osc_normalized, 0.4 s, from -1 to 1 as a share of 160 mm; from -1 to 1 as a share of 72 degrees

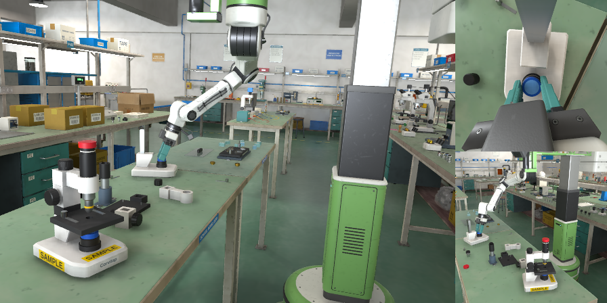R 724 -181 82, 31 19 -93, 53 -85 0, 36. Base. Camera 41 1289 422, 25 -95 -19, -96 -26 5

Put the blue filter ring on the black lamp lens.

[0.000, -0.002, -0.002, 0.000, 0.000, 0.000, -0.09, 0.000, 0.000, 0.000]
